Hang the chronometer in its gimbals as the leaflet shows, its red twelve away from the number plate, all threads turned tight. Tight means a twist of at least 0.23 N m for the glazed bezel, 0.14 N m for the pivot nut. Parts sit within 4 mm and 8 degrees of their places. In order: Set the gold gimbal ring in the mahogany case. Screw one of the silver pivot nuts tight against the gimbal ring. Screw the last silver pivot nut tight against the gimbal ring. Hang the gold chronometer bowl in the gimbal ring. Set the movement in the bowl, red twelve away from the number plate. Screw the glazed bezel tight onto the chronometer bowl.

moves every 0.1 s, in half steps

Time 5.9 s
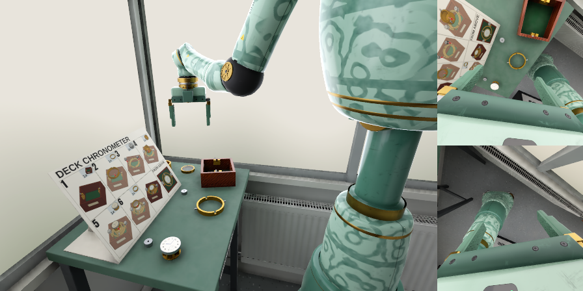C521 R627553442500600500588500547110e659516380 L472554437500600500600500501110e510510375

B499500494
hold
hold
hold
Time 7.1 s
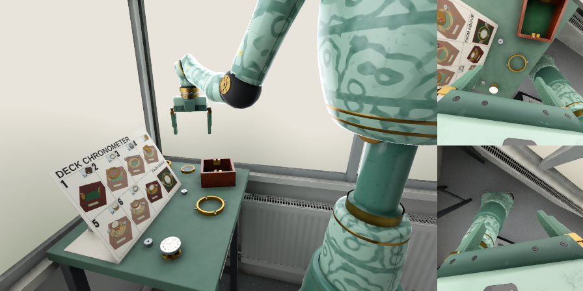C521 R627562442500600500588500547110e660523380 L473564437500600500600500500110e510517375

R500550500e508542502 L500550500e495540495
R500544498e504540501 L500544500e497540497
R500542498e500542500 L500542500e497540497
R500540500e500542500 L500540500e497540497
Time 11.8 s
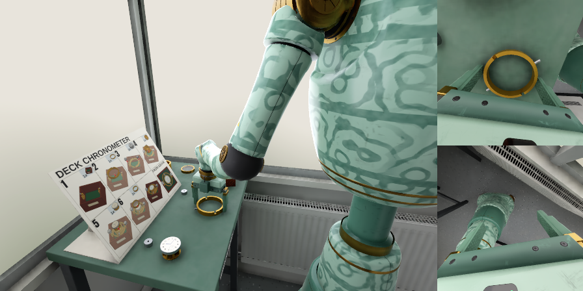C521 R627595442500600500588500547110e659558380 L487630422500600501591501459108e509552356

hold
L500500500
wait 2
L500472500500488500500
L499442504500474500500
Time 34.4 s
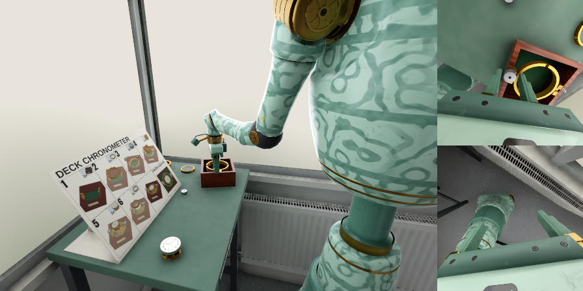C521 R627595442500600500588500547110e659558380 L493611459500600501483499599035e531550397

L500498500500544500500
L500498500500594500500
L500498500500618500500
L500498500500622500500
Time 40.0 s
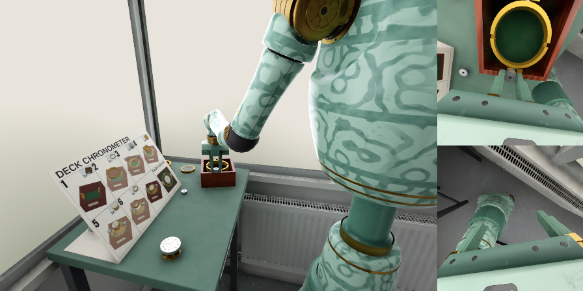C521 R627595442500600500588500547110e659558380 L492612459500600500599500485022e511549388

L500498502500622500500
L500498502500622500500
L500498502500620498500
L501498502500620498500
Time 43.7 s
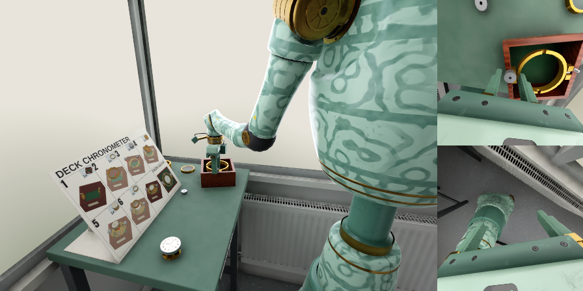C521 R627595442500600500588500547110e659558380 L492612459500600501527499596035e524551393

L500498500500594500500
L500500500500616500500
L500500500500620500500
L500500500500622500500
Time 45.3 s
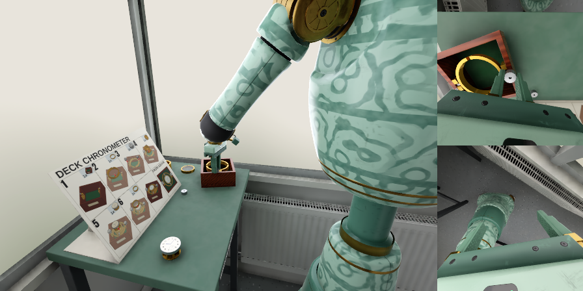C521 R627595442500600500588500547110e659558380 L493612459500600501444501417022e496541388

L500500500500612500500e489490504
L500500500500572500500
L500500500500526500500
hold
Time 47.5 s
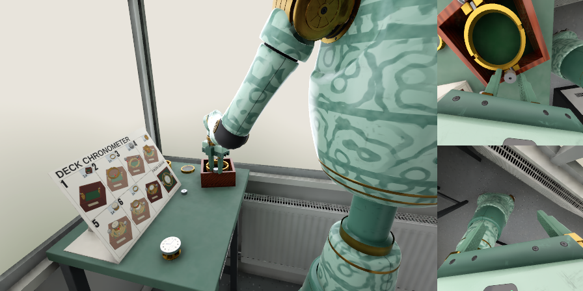C521 R627595442500600500588500547110e659558380 L492612459500600501583501445035e506547388

L500500500500380500500
L500498500498382500500
L502498499498382500500e546514513
L502500500500380502500
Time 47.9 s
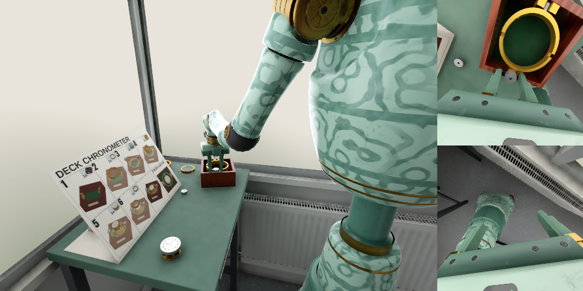C521 R627595442500600500588500547110e659558380 L492612459500600501595499530035e514550390

L502500500500382502500
L500498500500380502500
L500500498500382500500
L500500500500380500500
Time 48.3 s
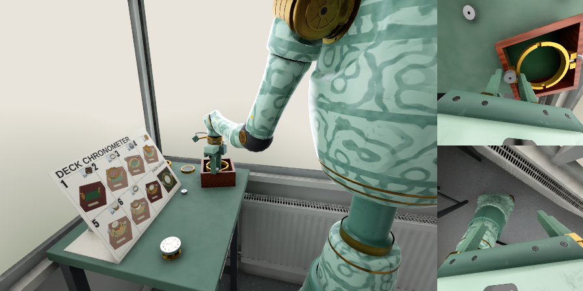C521 R627595442500600500588500547110e659558380 L492612459500600501536499593035e524551393

L500498500500382502500
L502498500500382502500e536496521
L502500500500390502500
L500500500500432500500
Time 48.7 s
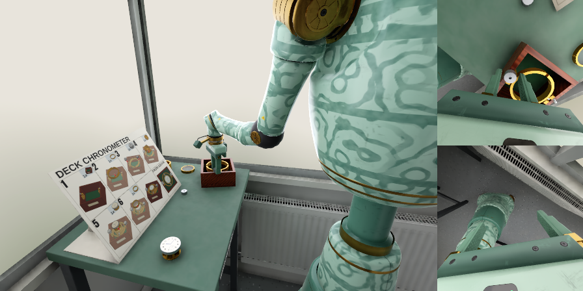C521 R627595442500600500588500547110e659558380 L493612459500600501453499588035e532550398

L500500500500480500464
L498498500500540502500
L500498500500586500500
L498498500500606500500
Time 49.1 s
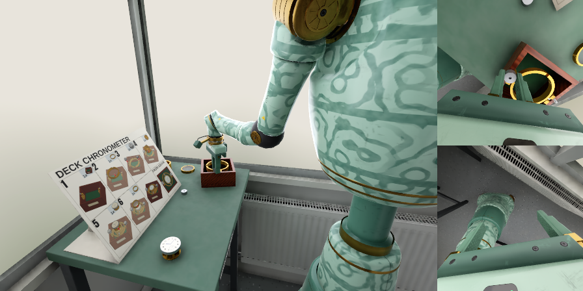C521 R627595442500600500588500547110e659558380 L493612459500600501471499596023e530550397

L498498500500610500500e458504476
L498498500500610500500
L498498501502612500500
L498498501502612500500
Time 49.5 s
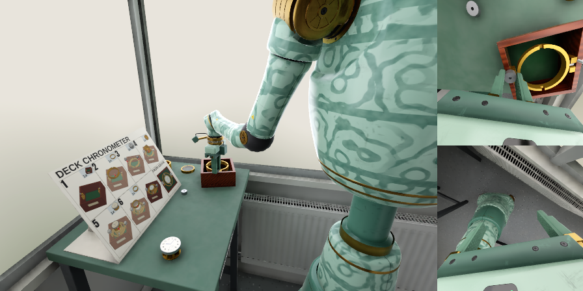C521 R627595442500600500588500547110e659558380 L493612459500600501549500587023e522551392

L498498501500610500500
L498498501500608500500
L500498502502608500500
L500498502500610500500
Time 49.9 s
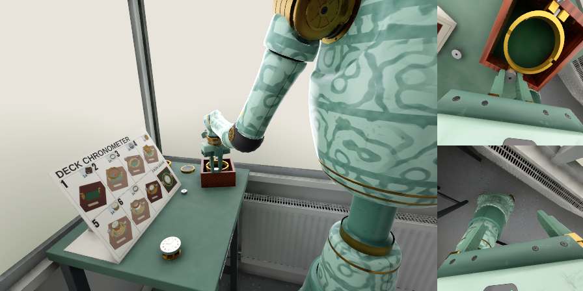C521 R627595442500600500588500547110e659558380 L493612459499600501597500525023e514550389

L500498502500612500500
L500498502500610500500
L500498502500610500500
L500498502500608498500
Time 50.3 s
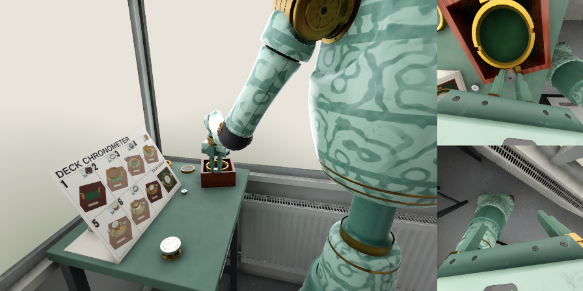C521 R627595442500600500588500547110e659558380 L492612459499600500584501446023e507547388

L500498502500608498500
L500498502500610500500
L500498502500600500500
L500498502500562500500
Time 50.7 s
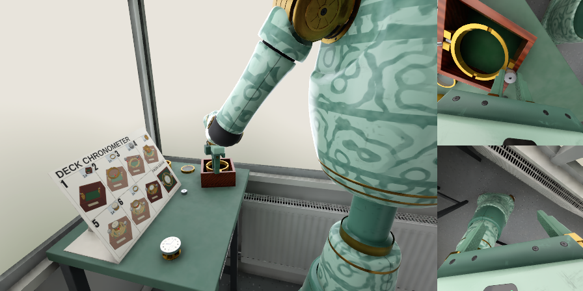C521 R627595442500600500588500547110e659558380 L492612459499600501522501402023e501544388

L500498500500524500500
hold
hold
L500498500500536500500
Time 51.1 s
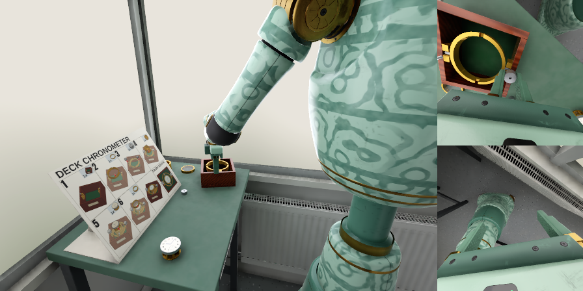C521 R627595442500600500588500547110e659558380 L492612459499600501511501401023e500544387

L500498500500564500500
L500498500500550500500
hold
hold
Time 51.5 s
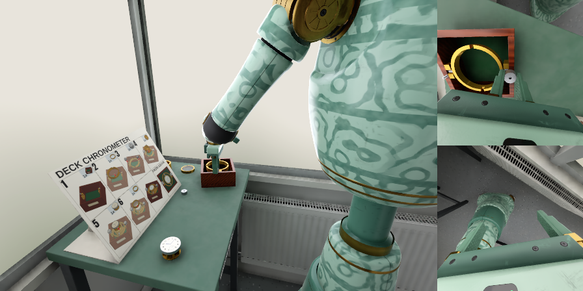C521 R627595442500600500588500547110e659558380 L492612459499600501480501402022e498543387

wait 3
L500496500
hold
hold
L500496500500550500500
L500496500500592500500
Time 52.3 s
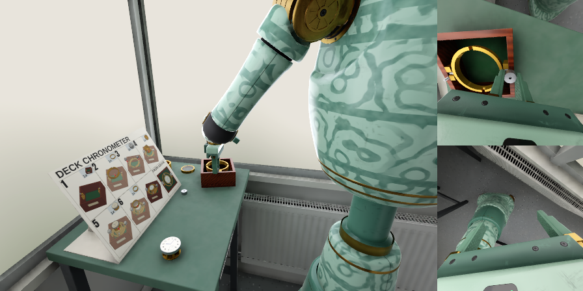C521 R627595442500600500588500547110e659558380 L492612459499600501468500405023e497542388

L500496500500572500500
L500498500500528500500
hold
hold
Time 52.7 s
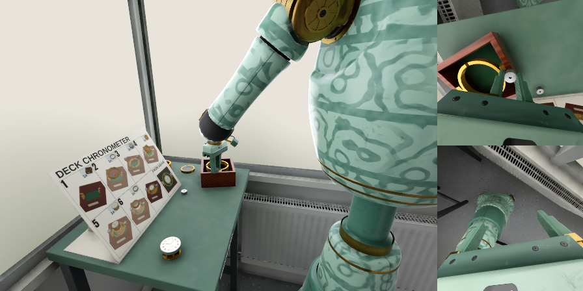C521 R627595442500600500588500547110e659558380 L492612459499600501440500420022e496541388

L500498498500502500513
hold
hold
hold
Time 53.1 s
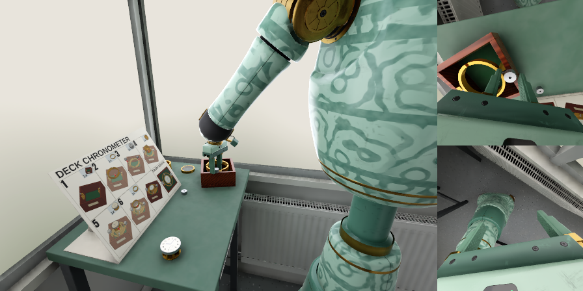C521 R627595442500600500588500547110e659558380 L492612459499600501439500420035e495541388

hold
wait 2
L500482500500488500500
L499468498500472500516
L489468493500448500500
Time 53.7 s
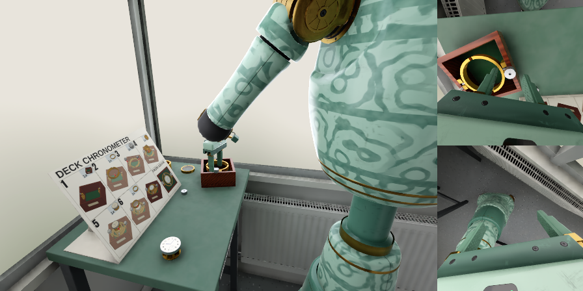C521 R627595442500600500588500547110e659558380 L492608459499600501451501413051e495541387

L480478489498424501500
L466490486498404500500e504506491
L459500484500392500500e507508489
L456508479500388502500e506508491
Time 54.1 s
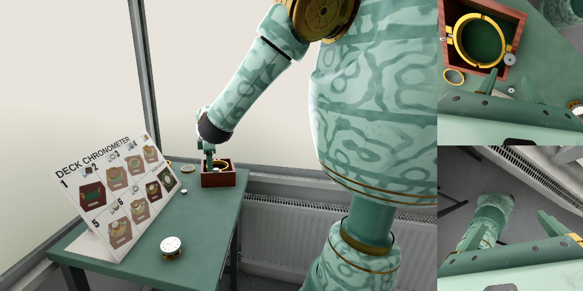C521 R627595442500600500588500547110e659558380 L484606456499600500522500403051e495542384

L454510479498386501500
L455512481500388500500
L455512481500390502500
L456514479500392502500
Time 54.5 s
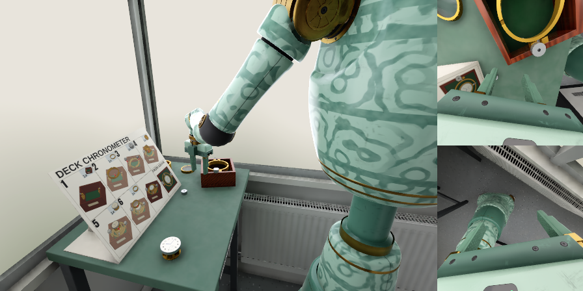C521 R627595442500600500588500547110e659558380 L475609452500600499587500451051e496543383

L456514479500388502500
L457518482500386502500
L459520484500388502500
L461524484500388502500
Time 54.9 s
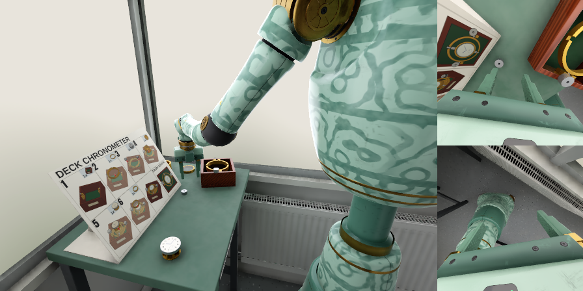C521 R627595442500600500588500547110e659558380 L465613448500600499594500533051e497543384

L463528483500388502500
L472532487501396502500
L480534491501406502500
L489528495500430502500
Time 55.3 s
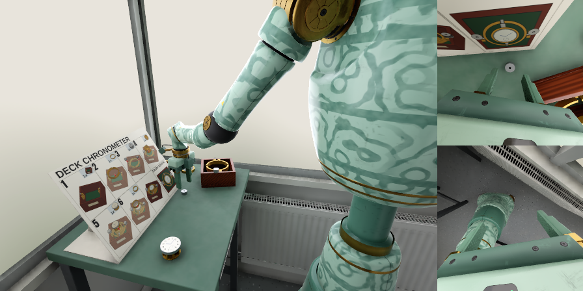C521 R627595442500600500588500547110e659558380 L459621445501600500548500588051e498543388

L496520499500454502500
L499514498500476502500
L498510500
L500506500
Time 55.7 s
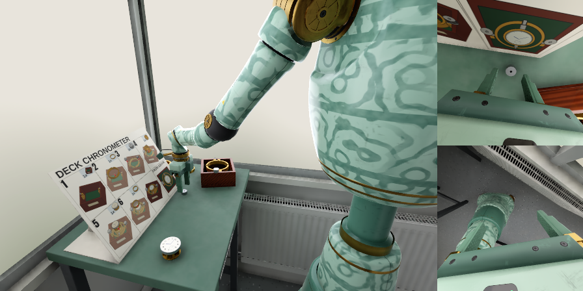C521 R627595442500600500588500547110e659558380 L459624445500600500533500594051e499542391

L500504500
hold
hold
L500498500
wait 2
L500502500502500500500
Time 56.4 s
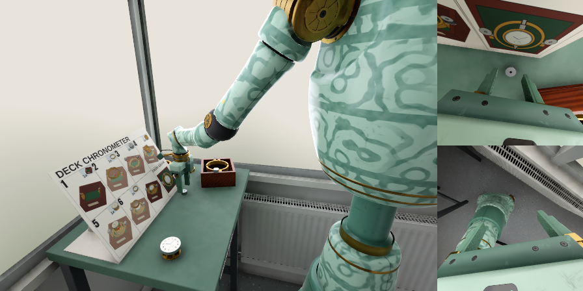C521 R627595442500600500588500547110e659558380 L459624445500600500534500594051e499542391

L500508502
L500522500
L502530500
L502522500
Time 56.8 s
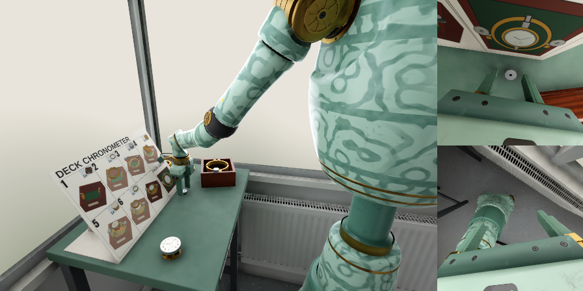C521 R627595442500600500588500547110e659558380 L459628445500600500534500594051e499540394

L500512500500500500461
hold
L500500500
hold
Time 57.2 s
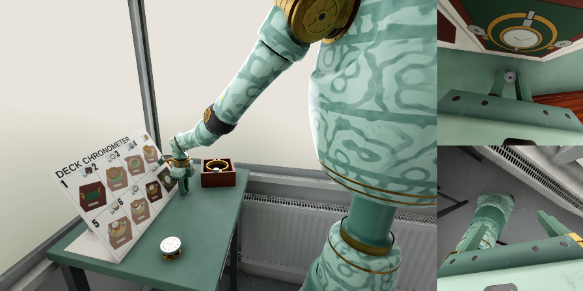C521 R627595442500600500588500547110e659558380 L459630446500600500534500594023e498539396

hold
hold
L501474494500504500500
L504448482500508500500
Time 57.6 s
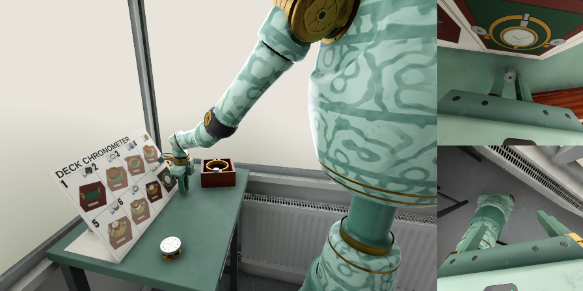C521 R627595442500600500588500547110e659558380 L459626445500600500536500593022e499541393

L511434455500514500500
L518426432500518500500
L522422415498520500500
L525418405497522497500
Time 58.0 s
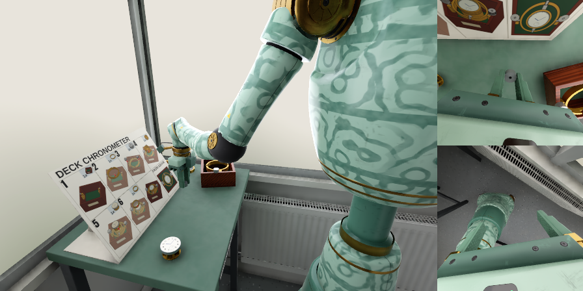C521 R627595442500600500588500547110e659558380 L463610430499600501547500588022e502549371

L525422405497522497500
L523426411499520498500
L519442428498516500500
L512460451498512500500
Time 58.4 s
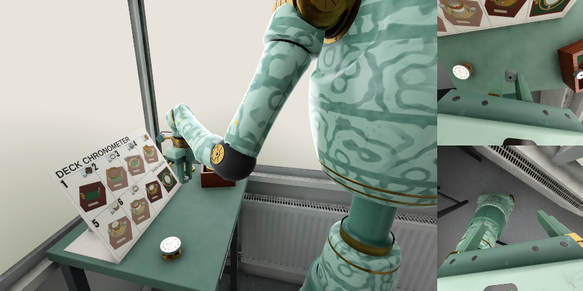C521 R627595442500600500588500547110e659558380 L468597414499600501559500581022e504549352

L506478473
L503492488499504498500
hold
hold
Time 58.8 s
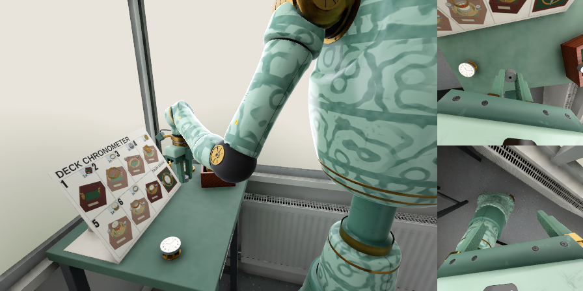C521 R627595442500600500588500547110e659558380 L468595411500600500561500579022e504549348

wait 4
L502500500
hold
hold
hold
B502501496
B507504488
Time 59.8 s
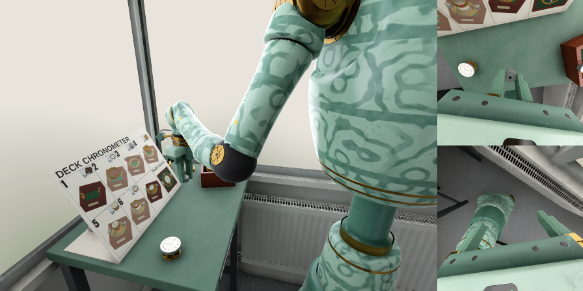C521 R628595442500600500589500546110e659558380 L468595412500600500561500579022e504549349

B514507479
B520510469
B525512461
B529514454
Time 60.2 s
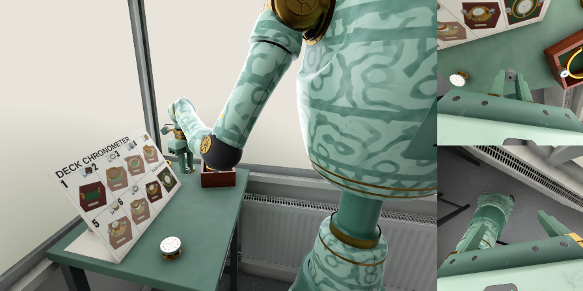C521 R628595446500600500592500538110e654558381 L467595430500600500568500573022e497549364

B533516449
B535517447
B535516446
B534516448
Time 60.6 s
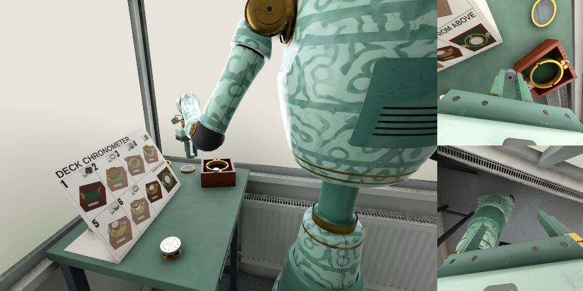C521 R630595454500600500597500523110e646558386 L469595463500600500578500562022e488549394

B531515453
B527513458
B522511466
L500498498 B516508476
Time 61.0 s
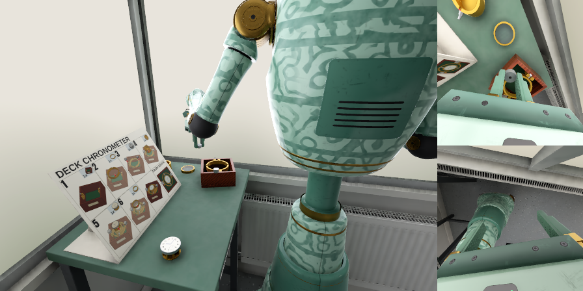C521 R633595460500600500599500511110e640558390 L474595490500600500586500552022e485549418

B509505485
hold
hold
hold
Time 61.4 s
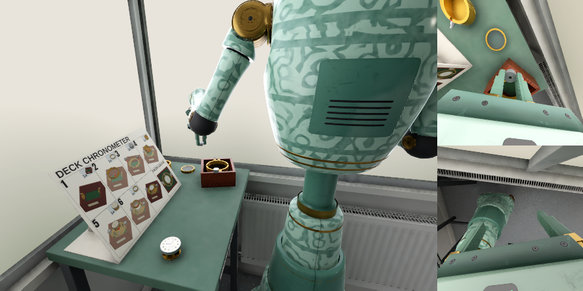C521 R634595461500600500600500508110e639558391 L475595495500600500587500549022e484549423

hold
hold
L511502498500476500500
L524506495500450500500
